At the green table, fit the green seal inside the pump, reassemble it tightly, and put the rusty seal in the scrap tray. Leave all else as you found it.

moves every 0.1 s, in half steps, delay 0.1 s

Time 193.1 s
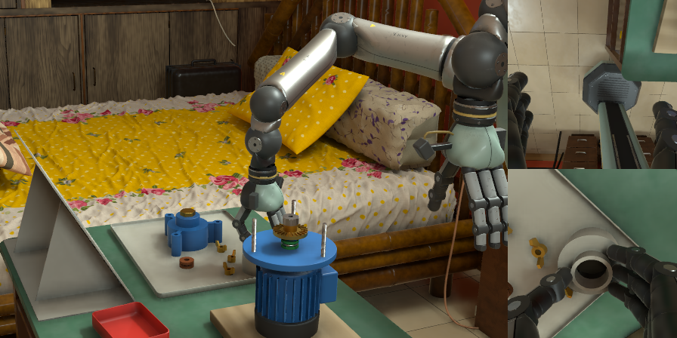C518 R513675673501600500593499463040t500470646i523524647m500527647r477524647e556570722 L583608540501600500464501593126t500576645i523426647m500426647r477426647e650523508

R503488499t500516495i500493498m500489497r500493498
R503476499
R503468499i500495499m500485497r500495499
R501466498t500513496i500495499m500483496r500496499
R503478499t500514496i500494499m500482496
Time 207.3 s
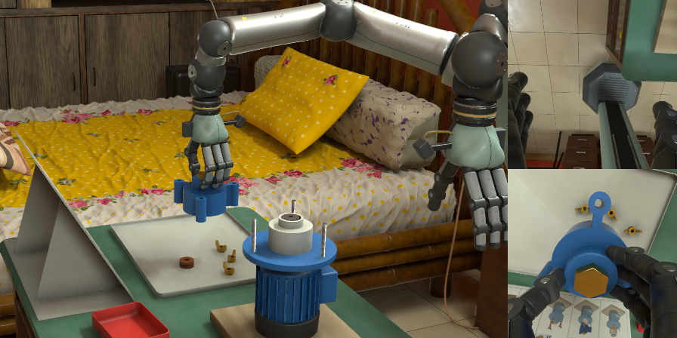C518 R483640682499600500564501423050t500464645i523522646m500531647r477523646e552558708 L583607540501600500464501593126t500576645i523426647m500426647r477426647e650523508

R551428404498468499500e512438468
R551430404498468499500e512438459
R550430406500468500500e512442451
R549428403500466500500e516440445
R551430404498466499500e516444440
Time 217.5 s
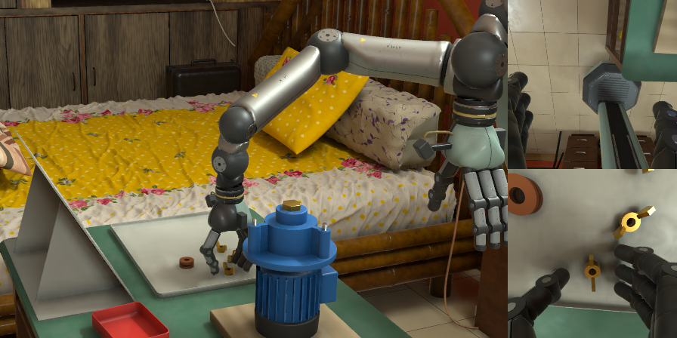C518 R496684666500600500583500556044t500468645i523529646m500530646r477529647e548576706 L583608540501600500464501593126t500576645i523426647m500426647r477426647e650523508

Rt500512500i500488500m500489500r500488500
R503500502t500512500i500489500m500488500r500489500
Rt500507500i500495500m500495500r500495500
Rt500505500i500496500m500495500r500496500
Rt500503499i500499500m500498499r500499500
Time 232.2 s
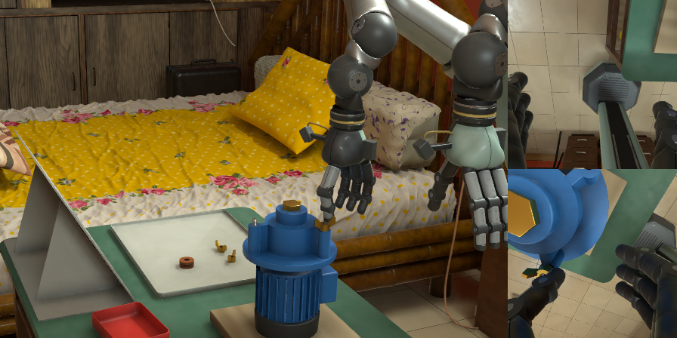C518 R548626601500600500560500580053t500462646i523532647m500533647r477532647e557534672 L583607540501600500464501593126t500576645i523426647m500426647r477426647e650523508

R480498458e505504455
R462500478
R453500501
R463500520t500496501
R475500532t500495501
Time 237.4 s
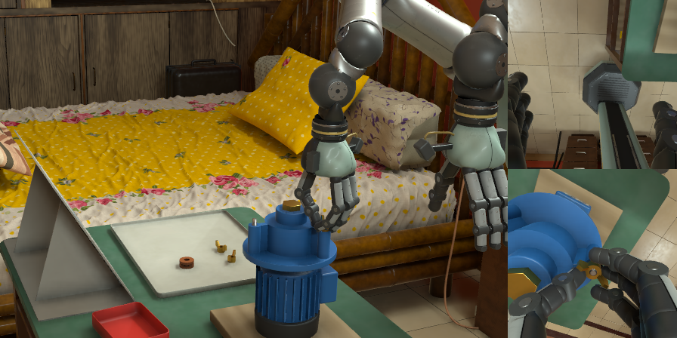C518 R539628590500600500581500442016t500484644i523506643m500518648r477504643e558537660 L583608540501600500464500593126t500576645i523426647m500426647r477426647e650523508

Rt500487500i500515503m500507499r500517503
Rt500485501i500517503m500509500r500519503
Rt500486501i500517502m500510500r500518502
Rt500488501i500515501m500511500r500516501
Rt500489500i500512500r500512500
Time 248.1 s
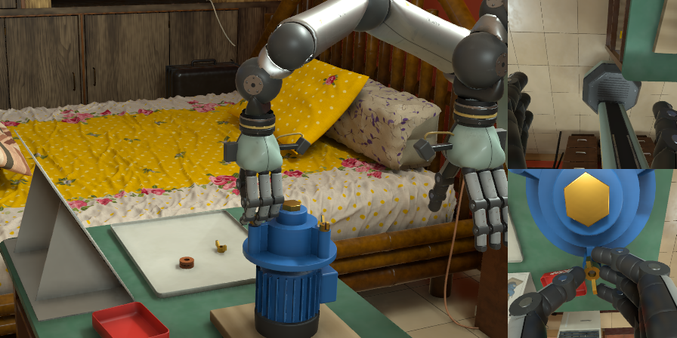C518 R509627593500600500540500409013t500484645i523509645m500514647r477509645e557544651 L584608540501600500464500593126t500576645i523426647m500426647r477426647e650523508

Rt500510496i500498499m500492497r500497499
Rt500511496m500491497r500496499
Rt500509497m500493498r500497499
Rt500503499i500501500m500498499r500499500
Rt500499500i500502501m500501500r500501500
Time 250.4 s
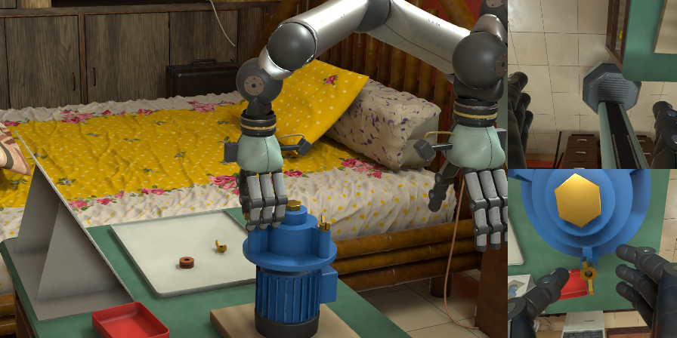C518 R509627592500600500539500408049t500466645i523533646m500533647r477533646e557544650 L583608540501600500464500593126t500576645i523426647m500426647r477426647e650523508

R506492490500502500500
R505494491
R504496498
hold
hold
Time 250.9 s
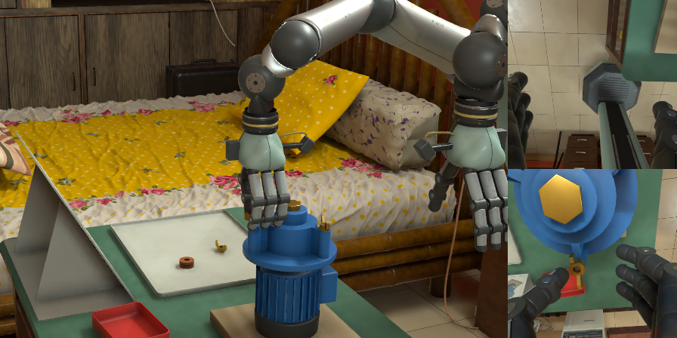C518 R510625589500600500538500408049t500466645i523533646m500533647r477533646e558544647 L583608540501600500464500593126t500576645i523426647m500426647r477426647e650523508

hold
hold
R501500505
hold
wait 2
R512498507
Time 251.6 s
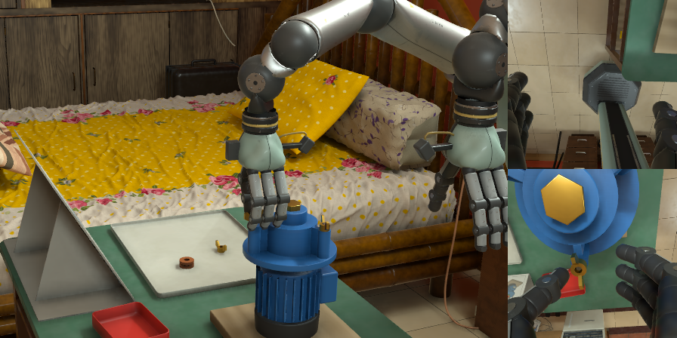C518 R510625589500600500538500408049t500466645i523533646m500533647r477533646e558544647 L583608540501600500464500593126t500576645i523426647m500426647r477426647e650523508

R523498509e500486516
R530498504e504480516
R531500495e506488506
R526500483
R520500470
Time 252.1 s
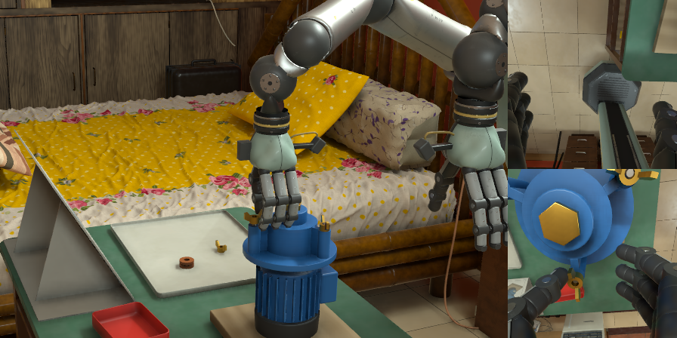C518 R515625590500600500538500408050t500465645i523533646m500533647r477533646e559540651 L584608540501600500464501593126t500576645i523426647m500426647r477426647e650523508

R507500460
R489498459
R470498471t500503499
R457498491
R458500517t500502500
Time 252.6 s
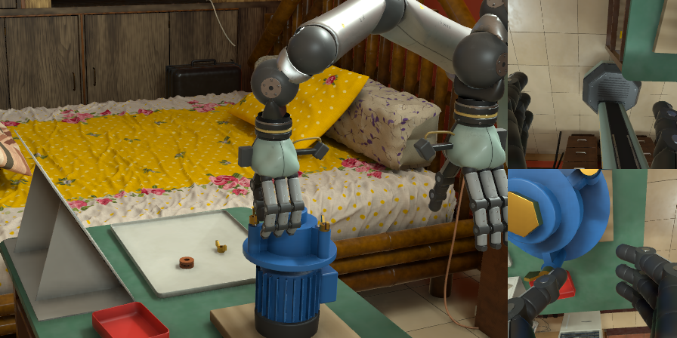C518 R514625581501600501538500407051t500464645i523533646m500533647r477533646e562544639 L584607540501600500464500593126t500576645i523426647m500426647r477426647e650523508

R469500538
R491500552499500502500
R514500552t500497501
R535500536
R547500515t500495501
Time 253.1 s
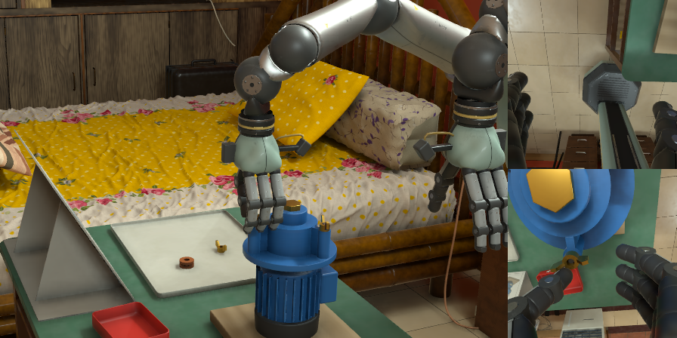C518 R509626588500600500538500408046t500469644i523533646m500533647r477533646e559543645 L583608540501600500464500593126t500576645i523426647m500426647r477426647e650523508

R547498490t500496500
R538498471t500498500
R514498460
R493500457
R472500468t500503499
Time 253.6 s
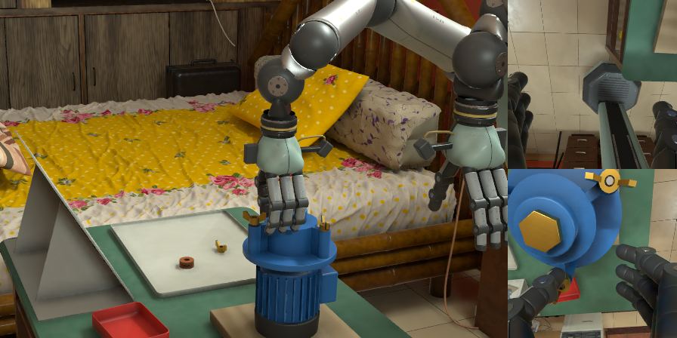C518 R517625585500600500538500408054t500461645i523533646m500533647r477533646e559542647 L584607540501600500464501593126t500576645i523426647m500426647r477426647e650523508

R458498485t500505499
R456498512
R463500532t500502500
R482500543
R500500544
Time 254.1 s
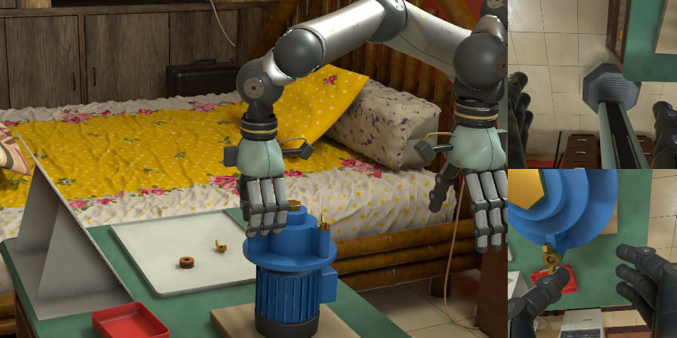C518 R508626582500600500538500408047t500468644i523533646m500533647r477533646e562547637 L583608539501600500464500593126t500576645i523426647m500426647r477426647e650523508

R513500538t500497501
R518500524t500496501
R515498513t500495501
hold
hold
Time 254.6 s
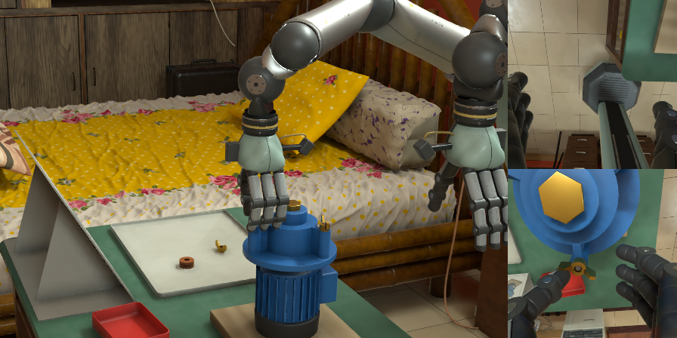C518 R510626589500600500538500408049t500466645i523533646m500533647r477533646e558544647 L583608540501600500464500593126t500576645i523426647m500426647r477426647e650523508

Rt500498500
R504500505t500498500
R512500507e501494505
R523498509t500499500
R530498504
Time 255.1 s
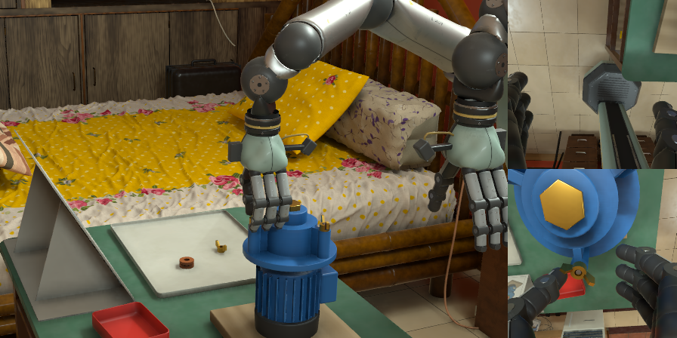C518 R511626590500600500539500408052t500464645i523533646m500533647r477533646e558542649 L583608540501600500464500593126t500576645i523426647m500426647r477426647e650523508

R532498493t500501500
R527498481
R520498470t500503500
R503500463
R486500460t500504499
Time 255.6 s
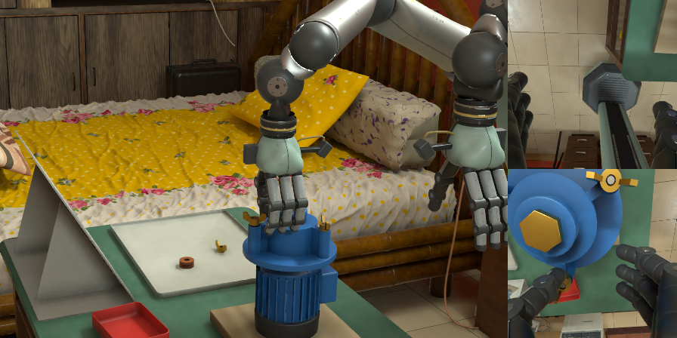C518 R517626585500600500538500408053t500462645i523533646m500533647r477533646e559541649 L583608540501600500464501593126t500576645i523426647m500426647r477426647e650523508

R467500474t500505499
R453498494t500505499
R457498519
R472500541
R495500553
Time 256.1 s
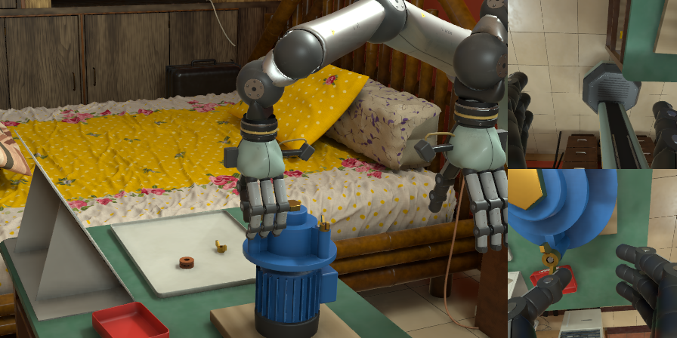C518 R508626582500600501538500408046t500469644i523533646m500533647r477533646e562547637 L583608539501600500464500593126t500576645i523426647m500426647r477426647e650523508

R518500549t500496501
R537500533
R549500512t500493502
R545500487t500494501
R533498466t500497501
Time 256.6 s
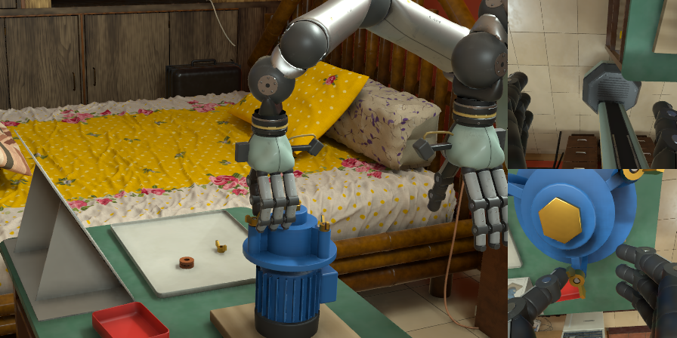C518 R515626590500600500538500408051t500465645i523533646m500533647r477533646e558542651 L583608540501600500464501593126t500576645i523426647m500426647r477426647e650523508

R509500457
R487500458
R467500474t500504499
R451498493t500505499
R457500519t500504499
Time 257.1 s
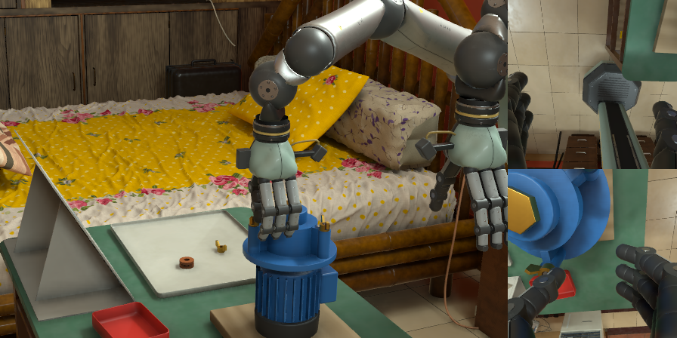C518 R513626581500600501538500407052t500463645i523533646m500533647r477533646e561546639 L584607540501600500464500593126t500576645i523426647m500426647r477426647e650523508

R470500540t500502500
R495500553
R518498549t500498500e482474563
R533498535t500496500
R539498516t500495500
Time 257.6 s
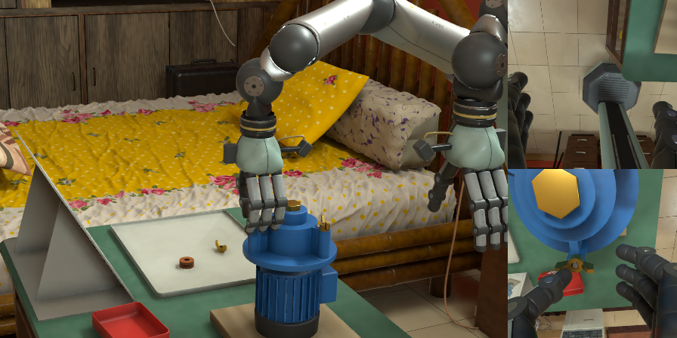C518 R509626589500600500538500408047t500469645i523533646m500533647r477533646e558544646 L583608540501600500464501593126t500576645i523426647m500426647r477426647e650523508

R537498500
R526500494t500498500
R502502504500504500500
R481504517498506499500
R469504526498508499500t500502500
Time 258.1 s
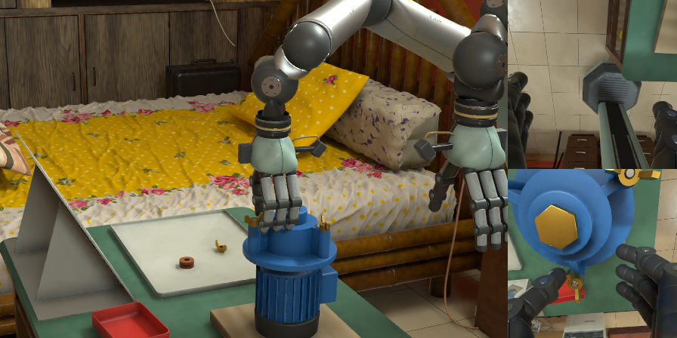C518 R514627590500600500537500407052t500463645i523533646m500533647r477533646e558542651 L584608540501600500464500593126t500576645i523426647m500426647r477426647e650523508

R471504527500508500500
R484502516
hold
R503498502
hold
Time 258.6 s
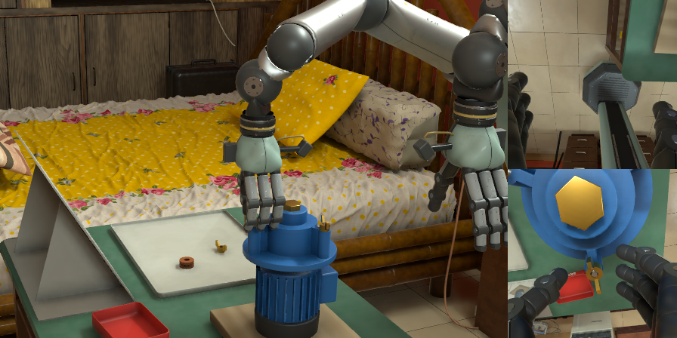C518 R509628594500600500533500406051t500464645i523533646m500533647r477533646e556544652 L583608540501600500464501593126t500576645i523426647m500426647r477426647e650523508

Rt500502500i500499500m500498500r500499500
R501500503500494500500t500505500i500495500m500495500r500495500
R501500503500488500500t500508500i500492500m500491500r500492500
R502498501500486500500t500511500i500489500m500489500r500489500
R503498502500486500500t500512500i500488500m500488500r500489500
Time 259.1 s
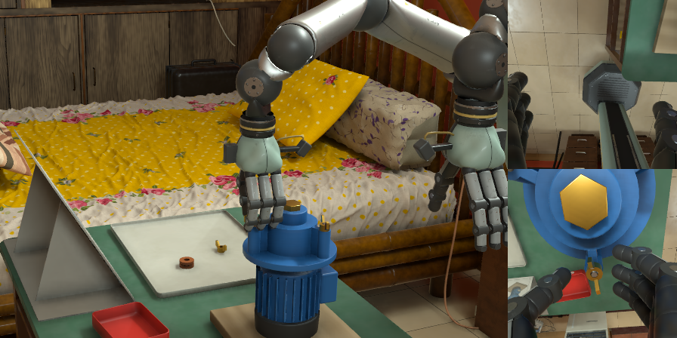C518 R509628594500600500538500408040t500469645i523528646m500527647r477528646e556544652 L583608540501600500464500593126t500576645i523426647m500426647r477426647e650523508

R502498504500486500500t500512500i500488500m500488500r500489500
R502498504500486500500t500512500i500488500m500489500r500489500
R501498503500486500500t500507500i500495500m500494500r500495500
R501500503500488500500t500505500i500495500m500500499r500495500
R501500503500492500500t500502499i500499499m500496498r500499499
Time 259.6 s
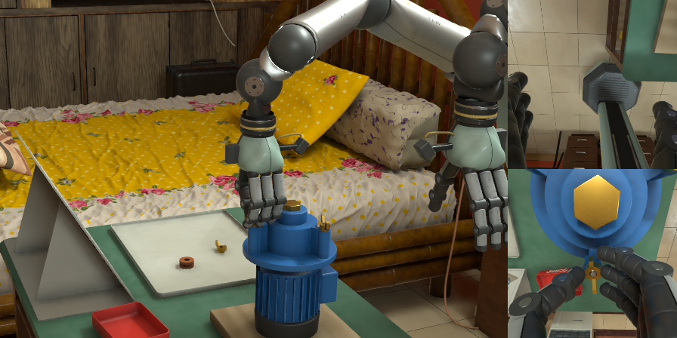C518 R509628593500600500550500414015t500483645i523513647m500516648r477514646e557543651 L584608540501600500464500593126t500576645i523426647m500426647r477426647e650523508

Rt500508497i500496499m500492498r500497499
Rt500513494i500494497m500488496r500495497
R502500504500502500500t500514494i500493498m500488496r500494498
R502500504500508500500t500514494i500494498m500487495r500494498
R502500504499518502500m500486495r500496499
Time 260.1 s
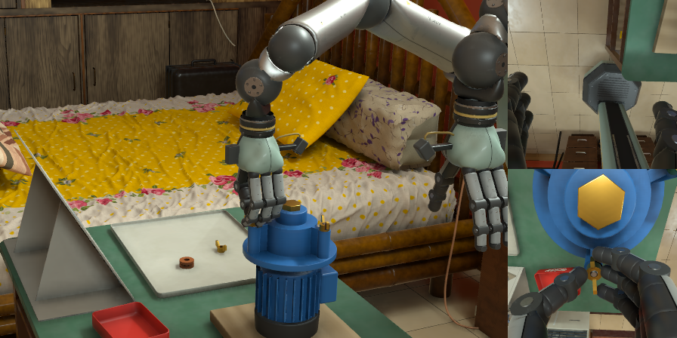C518 R509628594500600500551500414013t500486644i523509645m500516647r477510645e557543651 L583608540501600500464500593126t500576645i523426647m500426647r477426647e650523508

R502500504499538502500i500496498
R502500504500558500500e497512494
R501500503498582499500e499508490
R501500503499600502500e501504494
R501498503499610502500i500498499r500494498e501504494
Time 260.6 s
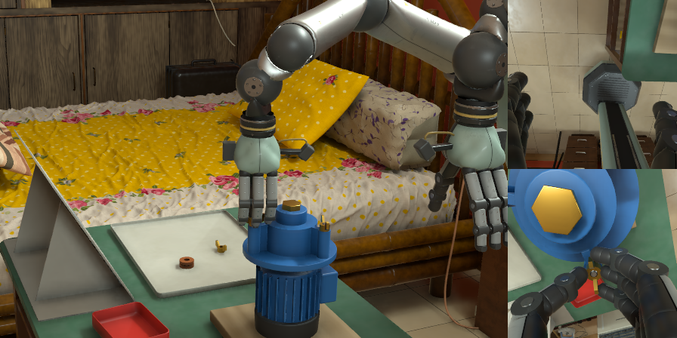C518 R509628594500600500501500400012t500486644i523507645m500516647r477511645e556544652 L584608540501600500464500593126t500576645i523426647m500426647r477426647e650523508

R501500503499612502500e500506493
R501500503499610502500t500510496m500488496r500494498e499506495
R503498502497602501500t500508497i500501501m500490497r500495498e500502496
R503500502497566501500t500510496i500500501m500488496
Rt500511496i500499500
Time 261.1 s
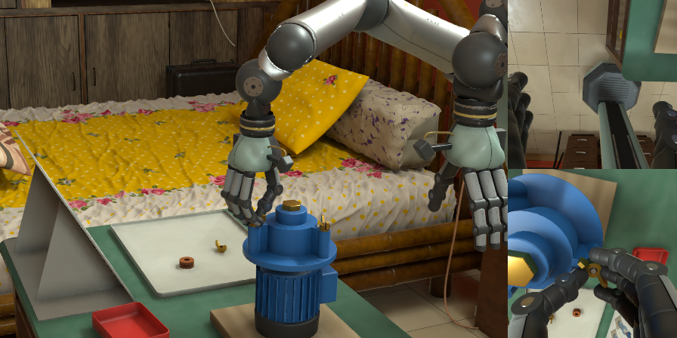C518 R509628594500600500418500443011t500487644i523506644m500515647r477507644e556544652 L583608540501600500464501593126t500576645i523426647m500426647r477426647e650523508

Rt500512495i500498499m500487495
Ri500498499m500486495r500499500
Rt500509497m500489497
Rt500503499i500500501m500496499
R503500499500500500500t500499500i500501501m500501500r500501500
Ri500502501r500502500
Rt500499500i500502500m500501500
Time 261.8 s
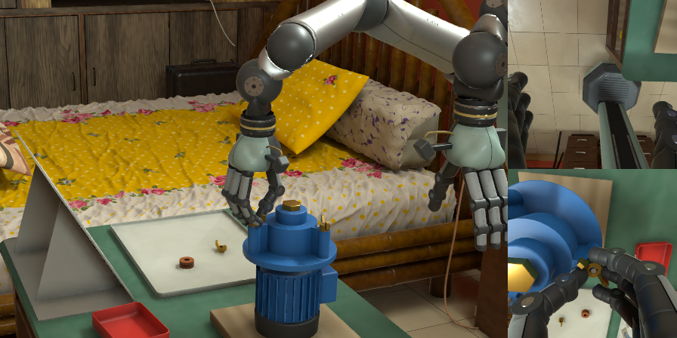C518 R509628594500600500415500447013t500486644i523505645m500517648r477506644e556544652 L583608540501600500464501593126t500576645i523426647m500426647r477426647e650523508

R503498499i500503500m500501500r500502500
R503498499t500497500i500504500m500503500r500504501
Rt500493500i500511501m500506499r500509501
Rt500487500i500515502m500508499r500514502
Rt500485500i500517501m500509499r500516502
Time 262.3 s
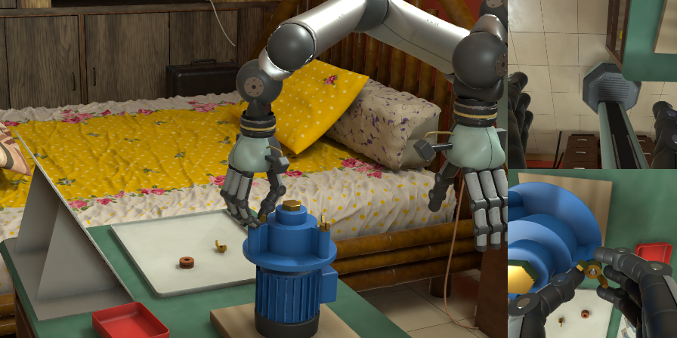C518 R509628594500600500416500446022t500481644i523513645m500521647r477513644e556544652 L583608540501600500464501593126t500576645i523426647m500426647r477426647e650523508

Rt500486500i500516501m500510500r500516502
Rt500488500i500514500m500511500r500515501
Ri500510500r500511500
Rt500492500
Rt500492501i500503500r500503500
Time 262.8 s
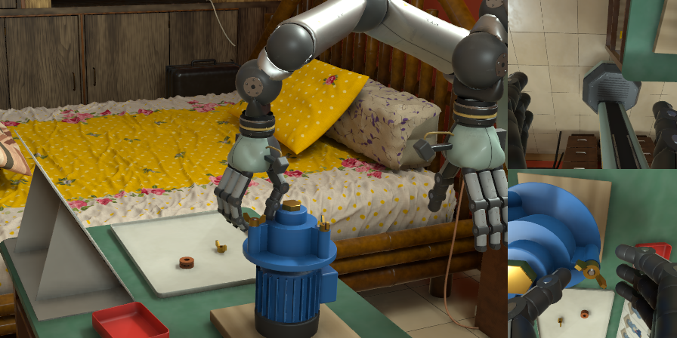C518 R508628593500600500416500446049t500468644i523533646m500534647r477534646e556544652 L583608540501600500464500593126t500576645i523426647m500426647r477426647e650523508

Rt500491501
Rt500491501
Rt500490501
R507496504t500489501
R507476504
R508456507t500489500
R506444513500494500500t500490500e520466493
